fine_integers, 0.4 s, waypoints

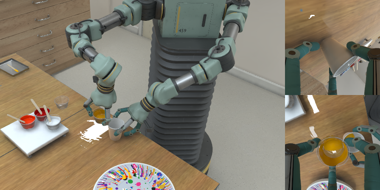R 487 -413 148, -16 -14 -98, 9 98 -16, 59, tips 0 -36 146, 33 19 146, -32 18 146. L 460 -338 49, 8 -68 -73, 91 -26 34, 69, tips 0 43 147, 35 -20 146, -39 -22 146. Camera 1423 -353 935, -80 8 -59, 7 100 5
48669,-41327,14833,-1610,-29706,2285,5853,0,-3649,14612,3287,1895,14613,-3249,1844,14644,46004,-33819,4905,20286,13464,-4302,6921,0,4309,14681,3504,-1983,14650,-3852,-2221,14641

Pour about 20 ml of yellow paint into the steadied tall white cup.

48609,-50371,14330,1939,-29833,2593,4363,0,-3168,14514,2629,1502,14484,-2648,1498,14523,45935,-33840,4798,20293,13456,-4296,6558,0,4054,14649,3564,-2028,14645,-3552,-2021,14641
